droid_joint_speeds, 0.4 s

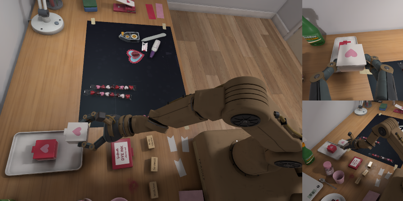R joints 18 49 104 -9 -43 111, 560 -111 98, 89 -7 -45, -7 -100 1, 51, tips 0 -35 122, 10 30 123, -10 30 123. Torso joints 360. Camera 470 66 625, -20 -46 -87, -98 11 17

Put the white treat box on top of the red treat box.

[-0.07, 0.01, 0.05, -0.02, -0.08, 0.02, 0.66, 0.000, 0.000, 0.000, 0.000, 0.000, 0.000, 0.000, 0.000, 0.000, 0.000]
